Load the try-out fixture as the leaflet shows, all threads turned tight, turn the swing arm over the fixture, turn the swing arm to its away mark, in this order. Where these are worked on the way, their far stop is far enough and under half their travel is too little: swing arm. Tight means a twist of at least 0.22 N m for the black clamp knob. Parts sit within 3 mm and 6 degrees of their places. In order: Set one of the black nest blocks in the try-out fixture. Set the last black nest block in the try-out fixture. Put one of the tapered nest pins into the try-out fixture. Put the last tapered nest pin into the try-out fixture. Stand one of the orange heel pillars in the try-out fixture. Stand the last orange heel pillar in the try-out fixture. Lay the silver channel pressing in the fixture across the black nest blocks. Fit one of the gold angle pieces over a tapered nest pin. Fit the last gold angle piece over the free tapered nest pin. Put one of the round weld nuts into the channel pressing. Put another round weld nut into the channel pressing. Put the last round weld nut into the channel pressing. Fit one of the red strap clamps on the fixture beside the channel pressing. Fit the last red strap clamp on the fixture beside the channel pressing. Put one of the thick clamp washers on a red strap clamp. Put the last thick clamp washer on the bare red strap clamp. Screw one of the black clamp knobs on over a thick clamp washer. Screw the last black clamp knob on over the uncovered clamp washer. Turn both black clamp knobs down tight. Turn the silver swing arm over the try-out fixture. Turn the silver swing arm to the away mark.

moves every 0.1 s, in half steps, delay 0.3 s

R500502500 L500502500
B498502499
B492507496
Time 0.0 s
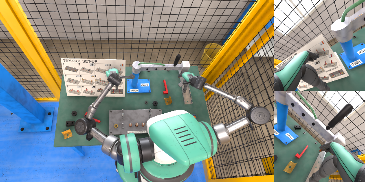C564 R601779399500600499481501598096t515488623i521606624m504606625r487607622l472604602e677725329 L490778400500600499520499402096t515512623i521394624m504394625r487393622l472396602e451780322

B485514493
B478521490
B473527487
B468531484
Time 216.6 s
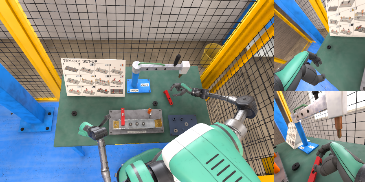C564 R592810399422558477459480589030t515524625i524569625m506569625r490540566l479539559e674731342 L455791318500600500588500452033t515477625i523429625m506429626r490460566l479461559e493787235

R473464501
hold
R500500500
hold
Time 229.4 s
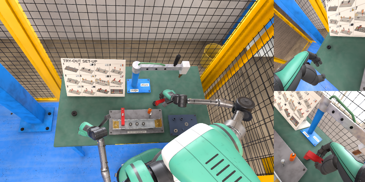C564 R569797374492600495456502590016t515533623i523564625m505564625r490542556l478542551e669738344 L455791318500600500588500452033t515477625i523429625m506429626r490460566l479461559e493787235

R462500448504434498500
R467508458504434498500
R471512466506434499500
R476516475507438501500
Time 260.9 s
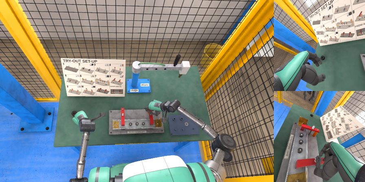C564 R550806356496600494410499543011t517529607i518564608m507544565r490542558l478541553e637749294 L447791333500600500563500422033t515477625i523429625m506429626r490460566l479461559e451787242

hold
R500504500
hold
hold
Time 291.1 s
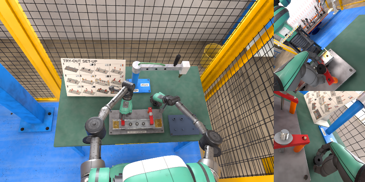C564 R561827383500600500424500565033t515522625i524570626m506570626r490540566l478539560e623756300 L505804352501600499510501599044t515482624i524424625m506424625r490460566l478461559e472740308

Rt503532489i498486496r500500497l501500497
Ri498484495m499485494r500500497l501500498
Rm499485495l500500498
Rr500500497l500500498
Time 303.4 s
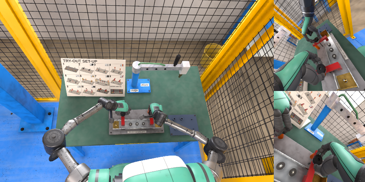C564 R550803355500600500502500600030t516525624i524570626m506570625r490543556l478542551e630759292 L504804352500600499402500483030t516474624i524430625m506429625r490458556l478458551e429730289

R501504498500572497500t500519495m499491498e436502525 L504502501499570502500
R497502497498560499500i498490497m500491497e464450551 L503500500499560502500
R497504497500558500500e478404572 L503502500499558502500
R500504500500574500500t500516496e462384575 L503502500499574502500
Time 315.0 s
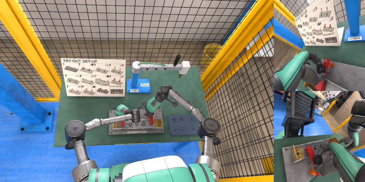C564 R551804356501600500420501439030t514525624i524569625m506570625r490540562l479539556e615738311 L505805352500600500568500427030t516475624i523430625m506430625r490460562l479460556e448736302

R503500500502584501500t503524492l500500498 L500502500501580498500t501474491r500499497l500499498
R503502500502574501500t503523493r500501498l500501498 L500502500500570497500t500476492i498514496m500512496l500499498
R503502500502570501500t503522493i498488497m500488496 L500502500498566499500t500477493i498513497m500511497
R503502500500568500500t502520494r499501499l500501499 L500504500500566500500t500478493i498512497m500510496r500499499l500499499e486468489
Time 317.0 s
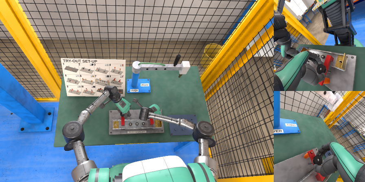C564 R551804355500600500583500555030t516525624i524569625m506570625r490543556l478542551e611747310 L505805352502600500427501568030t516475624i524430625m505431625r490457556l478459551e447737301

R500500500500514500500t501499500i499501500m500501500 Lt500501500i500499500m499500500
Rt501499500i500502500m500501500 Lt499501500m500499500
R500502500t500499500i500502500m500502500 Lt499501500i500498500m500498500
Rt500498500i500503500m500503500 L500502500t499502500i500498500m500497500
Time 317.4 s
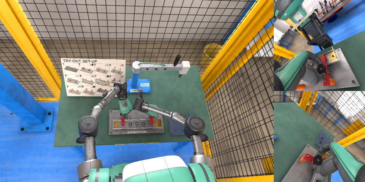C564 R551804356501600500600499507033t515523624i524570625m506571625r490543556l478542551e598742314 L505805352502600499469501595032t518477624i524429626m506430626r490457556l478459551e463735307

Rt500495500i500504500m500504500r500498503l501498502 L500502500499500502500t499506500i500495500m500495500r500500503l500500502
Rt500496500r500499503l500499503 Lt498505500i500497500r500501504l500501503
Rr500498507l501498505 Lt499503500i500499500r500502507l501502506
R498500499500472500500l500499503e514470509 L498502499500474500500
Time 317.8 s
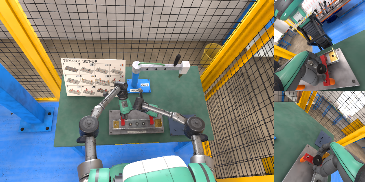C564 R551804356501600500600499506038t515521624i523573625m506573626r490543556l478542551e598743314 L505805352501600499469501595037t517478624i524426626m506427626r490457556l478459551e464735308

R497500500500424500500r500500504e545450508 L498502499500430500500t499500500m501500500r500499504l500500503e430496482
R500500500500394500500r500500502l500500502 L496502499500398500500r500500502l500500502
R500500497500386500500r500500502e577456491 L496502499500388500500r500500502l500500502
R500500497500386500500 L497500497501388498500r500501502l501501502
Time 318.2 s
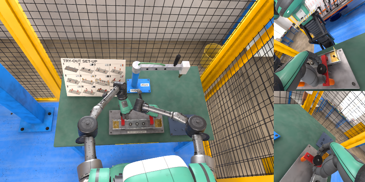C564 R551804356501600500598499522043t515517624i524575625m506576626r490541563l478540556e599740315 L505805352501600499456501590043t516482624i524424626m506424626r490459563l479461557e462736307

R501502496499386502500l500500502 L500500497501390498500e403484439
R503504497499394502500r500499501 L501500498500396497500
R503502500502404501500 L500500500500404497500e440464456
R503502500502412501500 L500502500501412498500
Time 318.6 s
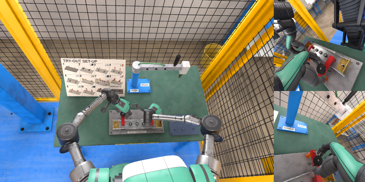C564 R551804355502600500547500588044t515517624i524575625m506576626r490541565l478540558e615731313 L504805352500600499404500529044t515483624i524424626m507424626r490459565l479461559e441735298

R502502501500422503500l501499501 L501500498501424498500e472454480
R500500503500434503500 L501500498501436498500
R503500503499440502500 L500500497501442498500e494456498
R502502501499442502500 L503502497501444498500
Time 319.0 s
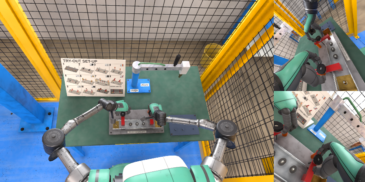C564 R551804355502600500478501598044t515517624i524575625m506576626r490540566l478540559e631726306 L505805352500600498408499460044t515483624i524424626m507424626r490459566l479461559e428729289

R500502503499444502500 L501502498500446500500
R500500503499446502500 L500502500500448500500
R500502503500448500500 L500502500500448500500
R502502504502450501500 L500502500500448500500
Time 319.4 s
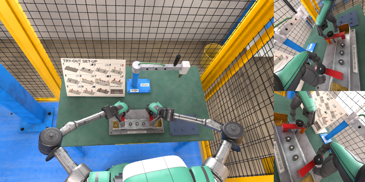C564 R551805354502600499437502577044t515517624i524575625m506576626r490540566l479539560e636722302 L505805351500600499434500425044t515483624i524424626m507424626r490459566l479461559e427721288

R502502504500446500500e503530497 L502502501500446500500
R503502503500442500500e506566492 L503502500500444500500
R504502501499440502500e501570493 L504500501502442501500
R503506500499436502500e486568501 L503506500500438500500
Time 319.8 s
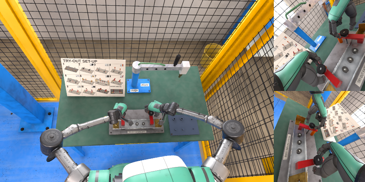C564 R551804355502600499409502542044t515517624i524575625m506576626r490540566l479539560e635721303 L505805352501600499473499404044t515483624i524424626m507424626r490459566l479461559e428727288

R499502502500416500500 L500502500500420500500
R499504502500396500500 L499502502499402502500e567522547
R499502502500388500500 L500504500499392502500
R499502502500386500500t500503500i500498500m500497500 L502504501499390502500t500497500i500504500m500503500e587532542
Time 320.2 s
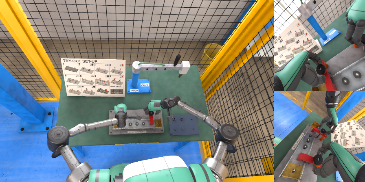C564 R552804355501600499400501500044t515517624i524575625m506576626r490540566l479539560e634733302 L505805352501600500514500401044t515483624i524424626m507424626r490459566l479461559e432730292

R499502502498384499500t500505500i500496500m500494500 L503504500497390500500t500495500i500506500m500506500
R499500502500392497500i500496500 L503502500497398500500t500495500i500506500e576528523
R497500500501434496500t499505500i500496500m500498500 L501502496499438502500t500495500i500505500m500506500
Rt499504500i500496500m500501499 L503502497t500496500m500501500
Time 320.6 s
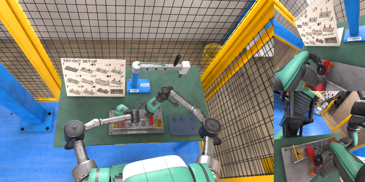C564 R551804356499600499442499418039t516519624i524574625m506573626r490540566l479539560e610738313 L505805352501600500587499450038t515480624i524428626m507427626r490459566l479461559e452738303

R503502500501500498500t500504499i500498500m500496499 L503502497499500502500t500496499i499504499m499504498
R503502500501512498500t501516496i499493498m500489497r500501498l500500498 L503502497500512500500t501484496i498509497m499509496r500500498l500499498
R502502501501546498500t502528491i498487496m500485495r500500497l501500497 L501504498500546500500t502475492i498515496m499514495r500500497l500500497
R502502501501586498500t503530489i498485496m499484494r500500497e590500478 L501502498498582499500t502477493l501500497e442470486
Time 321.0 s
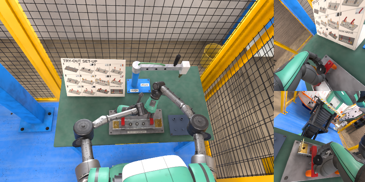C564 R551803356500600500468500405034t515523625i524571625m506572625r490540566l479539560e601737315 L505805352501600500597499476033t515477625i524431626m507428626r490459566l479461559e458741304

R503502500503608500500t503530489i498485496m499483494r500500497l501500497 L500502497500602500500t502476493m500513496r500500497l501500498
R503502500502614501500t503529490r500500497 L500502497500608500500t502477493r500500497l501499498e420464466
R503502500502616501500t503528490r500500497l500500497 L500502497500610500500t501479494i498512497m500511497l500500498
R503502500502612501500t503526492i499486497m500484495r500500497e588472453 L500502497500608500500t500482495i498511497m500510497r500500497l500500498e424466451
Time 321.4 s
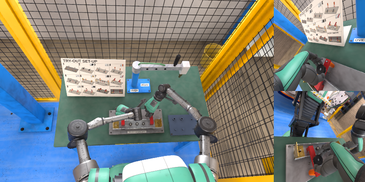C564 R551804356501600500430501428030t515525624i523569625m506570625r490540563l479539557e610738313 L505805352501600499578499437029t515475624i525432626m506430625r490459563l479461557e451738303

R503502500502596501500t502523493i499488497m499485495l500501498 L500502497500592500500t500484496i498510497m500509497l500500498
R503502500502580501500t502521494m499486496r500501497l500501498 L498502499500576500500t500486496i498509497m500508497r500499497l500499498
R503502500500572500500t501518495i499491498m499488496 L498502499500568497500t500488497i498509498l500499498e464474471
R504502498500570500500t501516496i499492498m500489497l500501498 L498504499498566499500t499487497r500499498
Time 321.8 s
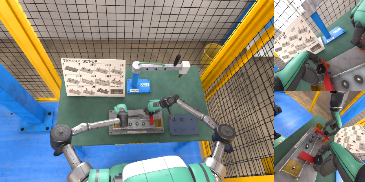C564 R551804355501600499400501503030t516525624i524569625m507570625r490540560l479539554e632736303 L505805352500600499509499400030t516475624i525432626m506430626r490460560l479460554e434731294

R504502498501570498500t501515496m500490497r499501499 L498504499498566499500t500484496i498511497m501509497r500499498l500499499e488466490
R504502498501570498500l500501499e508508491 L498502499498566499500t500482495l500499499
R503502500503568500500t501516496m500489496r499501499l500501499 L497502500498564499500m500510497r499499499
R503502500503562500500 L497502500500558500500m500510497r499499499
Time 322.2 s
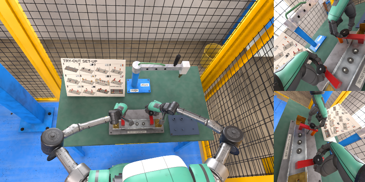C564 R551804355501600499416502555030t516525624i524570625m506570626r491541557l479540552e638730299 L505805352500600499458499409030t515476624i524432626m506430625r490459557l479459552e427726288

R503502500501558498500t501518495i498490498m500488496r500502499 L497502503501552498500i498511497
R501502498501558498500t501519495 L497504503500552500500e500530500
R501502498501562498500m499487496e475512518 L499502502500558500500e500558497
R501502498500576500500 L497502503500572500500e510576500
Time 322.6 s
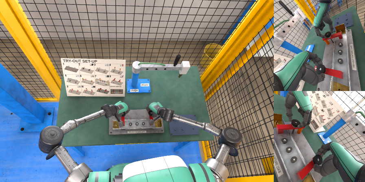C564 R551804355501600499451501587031t516525624i524570625m507570626r490542556l478542551e638734298 L505805351500600499422499438030t515476624i524432625m506430625r490457556l478458551e428719289

R500502500498588499500t500518495 L497502503498584499500t500481495i499512497
R500502500500600497500 L497504503498596499500
R500502500501608498500e413532537 L499504504498604499500i498512497
R502502501501612498500t500517495m500489496 L500502503498608499500t499481495
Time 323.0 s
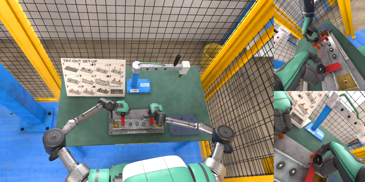C564 R551804355500600500502500600030t517525624i524570625m506570626r490543556l478542550e632738302 L505805352500600500402500482030t516476624i524432625m506430625r490457556l478458551e429730289

R502502501498614499500e405524525 L500502503499610502500
R500502500498614499500i499492498m500490497e409490529 L502502504499610502500
R500502500500610497500t500516496i499494498m500492497e416466530 L502502504499608502500t500485496i498510498m500508498e610484543
R500500500500576497500t500507499i500497499m500496499e445472520 L503502503499574502500t500494499i499504499m500504499
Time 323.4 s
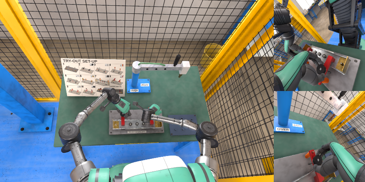C564 R551804356500600500581500559031t516523624i523569625m506569625r490543556l478542550e610747310 L505805352501600500424501565030t515475624i524432625m506430625r490457556l478458551e449737302

R500500500500532500500t500499500i500501500m499500500 L503500503499532502500t500501500i500500499m500500499
R500500500500508500500i500501500m500501500 Li500499500m500499500
Rt501498500i500502500m500502500 L502502501t499502500i500499500m500499500
R500502500t501498500i500502500m500502500 L502502501500500500500t499502500i500499500m500498500
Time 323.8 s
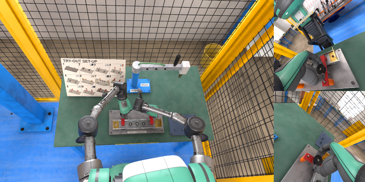C564 R551804356501600500600499507032t516522624i524569625m507570626r490543556l478542550e598743314 L505805352501600499469502595032t516476624i524430625m506429626r490457556l478458551e464735308

Rt500496500i500505500m500505500 Lt499505500i500496500m500496500r500500501
Rr500499502l500499501 Li499495500m500495500r500501502l500501501
Rt499498500r500498506l500498505 Lt500503500m500498500r500502506l501502505
R500502500500496500500r500498504l500499504 L501502498500496500500r500501504l500501504
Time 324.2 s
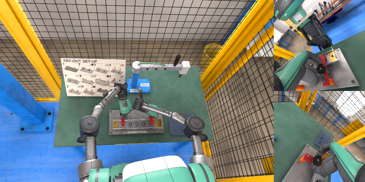C564 R551804356502600500600498506037t516520624i524571625m506572626r490543556l478542550e597743314 L505805352501600499469502595036t515478624i525428626m506427626r490457556l478458551e464735308

R497500500502460501500r500499506l501499506e523466506 L498502499500462500500i500500499r500501507l500501503
R497498500500412503500r500499505 L498502499500418500500i500501500l501502503
R498500499499390502500r500499505l501499504e575450497 L497502497500394500500r500501504
R498502496500386500500r500500502l500500502 L497502497500388500500r500500502l501501502e388496448
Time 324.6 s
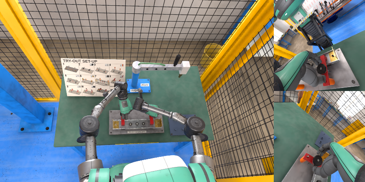C564 R551804356501600500599499511043t516518624i524575625m506576626r490541560l478540555e598743314 L505805352501600499465502594043t515482624i524424626m506424626r490459561l478460555e464735308

R501502496500386500500r500500501 L498500499501388498500l500500501
R503502497500388500500 L498500499501390498500l500499501e407478443
R503502497500396500500 L500502497500398497500
R503502500500406503500 L501502498500406497500l500499501e446460461
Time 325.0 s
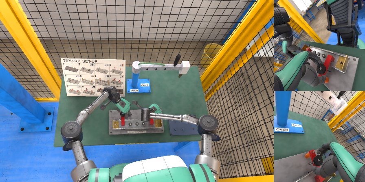C564 R551804356501600500560500580043t515517624i524575625m506576626r490540566l479539559e612733314 L505805352500600499409500542043t515482624i524425626m506424626r490460566l479462558e445736300

R502502501500414503500 L501502498501416498500
R502502501502428501500 L501500498501430498500
R503500503500438503500 L501500498501440498500
R503502503499442502500 L500502497501444498500e496460499
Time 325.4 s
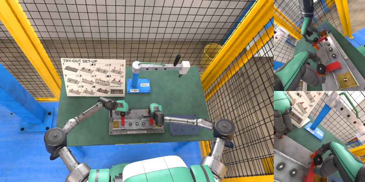C564 R551805355502600499488501599043t515517624i524575625m506576626r490540566l478539559e629727307 L505805352500600498405499470043t515482624i524425626m506424626r490460566l478461559e430730290

R502502501499444502500e512474492 L501502498501444498500
R502504501499446502500 L501502498500446500500
R500498503499446502500 L502498501500448500500
R502504501500448500500 L500506500500448500500
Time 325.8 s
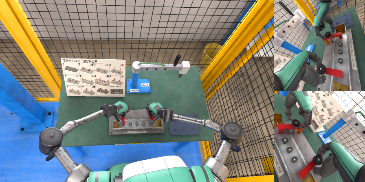C564 R551805355502600499443501582043t515517624i524575625m506576626r490540566l478539559e636724302 L505805352500600499428500431043t515482624i524425626m506424626r490460566l478461559e427722288

R501500506502448501500e500502500 L500502500500448500500
R502502504500446500500e508540494 L500502500500446500500
R502502501500442500500e506562492 L502502501502444501500
R503502500500440500500e495570496 L503502500500442500500
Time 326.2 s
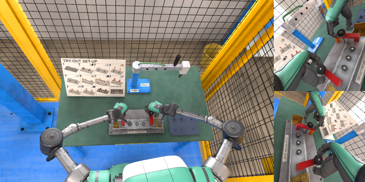C564 R552805355501600499416501554043t515517624i524575625m506576626r490540566l478539559e635718303 L505805352501600499460499408043t515482624i524425626m506424626r490460566l478461559e427724288

R502502501500432500500e482562503 L503502500500436500500
R502504501500412500500 L502502501500416500500
R499504502500394500500 L500504500499398502500
R497502503499386502500 L502502501499392502500e583530547
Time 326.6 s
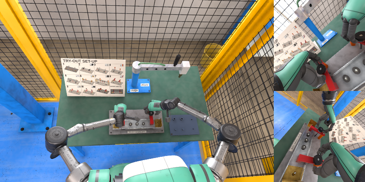C564 R551804355501600500401501512043t515517624i524575625m506576626r490540566l478539559e635730302 L505805352501600499502499400043t515482624i524425626m506424626r490460566l478461559e430728291

R499502502498384499500t500504500i500497500m500495499 L502504501499390502500t500497500i500504500m500504500
R499500502500386497500t500505500i500496500m500494499 L503504500497390500500t500495500i500506500m500506500e584530533
R497502500500400497500i500496500 L503504497497404500500
R499500502500444497500t499504500i500496500m500501500 L503502497499448502500t500496500i500505500m500505500
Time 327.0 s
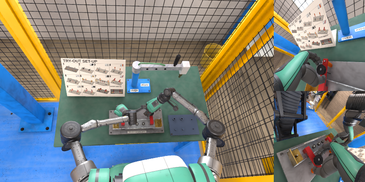C564 R551804356499600500422499438043t515518624i524575625m506576626r490540566l478539559e621738309 L505805352501600500570499429043t515482624i524425626m506424626r490460566l478461559e444735300

R502500501t499504500i500496500m500502500 Lt500497500m500501499
R503502500503500497500t500508498m500496499 L503502497500502500500t500501500i500502499m500502499
R503502500503516497500t501518495i499492498m499490497r500500497l501500498 L503502497500516500500t501488497i499507498m499508497r500500499l501500499
R503502500501556498500t503527491i498487496m499486495e559496488 L501502498500554500500t502477493i498513496m499514495r500500497l501500497
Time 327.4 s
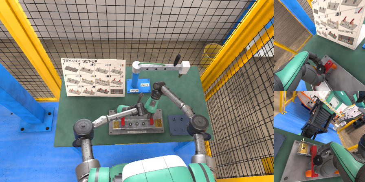C564 R551804356499600499467499405035t515522625i524571625m506572625r490540566l478539559e601738315 L505805352501600500597499476033t515477624i524430626m507429626r490460566l478461559e458741304

R501502498501592498500t503526491i498487496r500500497l501501497 L501502498500588500500t503470489i498517495m499517494
R501502498503608500500t504528490i498486496m500486495r500500497 L500502497499604502500t502471490r500500497l501500497e423460474
R503502500502614501500t504528490i498485496l500500498e613492453 L500502497499610502500r500500497l501499498
R503500500502616501500r500500497l500500498 L500502497500610500500t501473491m500514495l500499498
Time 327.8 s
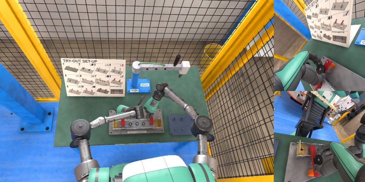C564 R551804356501600500443500418030t515525624i524570625m506571624r490540563l479539557e606738314 L505805352501600500587499450030t516475624i524431625m506430625r490460564l479461557e454739304

R503500500502610501500t503526491i498486496r500500497l500500498 L500502497500604497500t501475492i498514496r500500497l500500498e424468451
R503500500502592501500t503525492i498487496m499487496l500501498 L498502499500588497500t500478493i498513497m500512496l500500498
R503502500502578501500t503523492r500501497l500501498 L498502499500574500500t500480494i498511497m500511496r500499497l500499498
R503502500503572500500t503522493i499488497m499488496l500501498 L498502499500568500500t499482495m500510497l500499498
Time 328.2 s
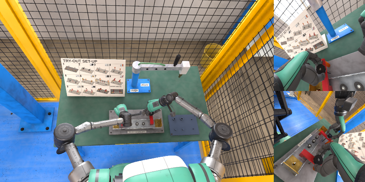C564 R551804355502600499401502489030t515526624i523570625m506571624r490540560l479540555e629737305 L505805352500600499524499403029t516475624i524432625m506430625r490460561l479460554e438732296

R503502500503570500500l500501498 L498502499498566499500t499484496i498510498m500509497r500499498e477470481
R503502500500568500500i499487497r500501499 L498502499498566499500r500499498l500499499e489456494
R503502500500570500500 L497502500500566500500t500485496i499509498
R503502500501566498500 L497502500501562498500t500484496r500499499
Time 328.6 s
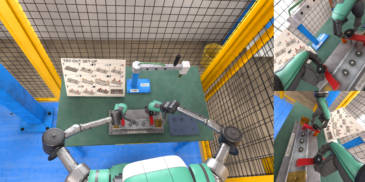C564 R551805355501600499411502546030t516526624i524570625m506571624r490541557l478541552e638732300 L505805352500600499468499405030t516475624i524431625m506430625r490459558l479459552e428727289

R503500500503560500500t501522493r499501499 L496502502500556497500
R502500501501556498500 L497502503500552500500t500482495i498511497m500510497r500499499
R502500501501556498500 L499502504500552500500e500534500
R502500501501562498500 L499502504500558500500e499564494
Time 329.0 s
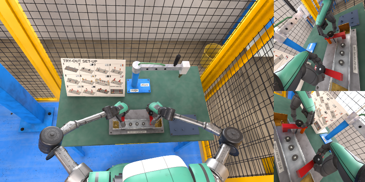C564 R551805355500600499444501583030t517526624i524570625m506571624r490542556l478542551e639733298 L505805351500600499427500431030t515475624i524431625m506430625r490458556l478458551e427720289

R502502501500576497500t500521494r500501500 L497502503500572500500t500481495e513576503
R502502501500588497500 L497502503498586499500t500480495m500510497
R502502501501600498500m500489497e426530537 L499504504498596499500i499511497
R502502501501610498500i498488497 L499502504498604499500
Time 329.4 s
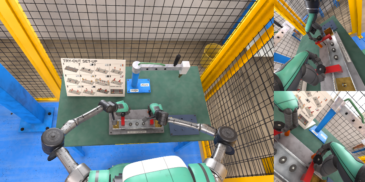C564 R551805355500600499487501599030t517526624i524570625m506571625r490542556l478542551e635738301 L505805351500600500405500468030t516476624i524432625m506430625r490457556l478458551e428726289

R502500501500614497500t500521494i498489497m500490497e405532531 L501502506500610500500
R502502501498614499500t501521494i498490497m500491497e406520527 L502502504500610500500t499482495
R501502498498612499500e412488529 L502502504499610502500
R503500500500608497500t501517496i499493498m500493498e420468528 L503502505499606502500t498486496i498508498m499508497e611486541
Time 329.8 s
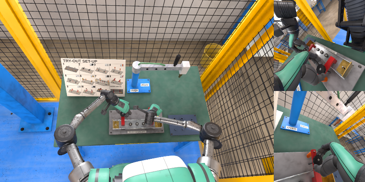C564 R551804356500600500568500573030t516524624i524569625m506570625r490543556l478542551e614746309 L505805352501600500413501550030t516475624i524431625m507430625r490457556l478458551e444736299

R502500501500572497500t500506499i500497500m500497500e448474517 L505500504499570502500t499495499i499503499m500503499
R503500500500528500500t499500500i500501500m500501500 L503500503500528503500t500501500i501500500m501500500
R501500498500506500500t500499500i500501500 Lt500502500i501500500m500499500
Rt500499500i500502500m500502500 Lt500502500i500499500m500499500
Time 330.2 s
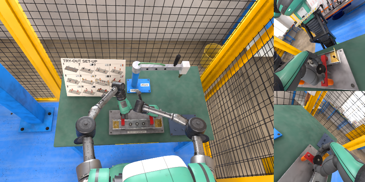C564 R551804356501600500600499509031t515524624i524569625m506570625r490543556l478542551e598743314 L505805352502600499466502594031t516475624i524430625m506429626r490457556l478458551e463735308

Rt500499500i500503500m500503500 L502502501500500500500t499502500i499498500m500498500
Rt500496500i500505500m500505500r500500501l500500501 Lt499505500i499495500m500496500r500500501l500500501
Rt500496499m500503500r500498503l501498503 Li499495499r500500503l501502503
Rt500497500m500502500r500497504l500499503 Lr500501504l501502505
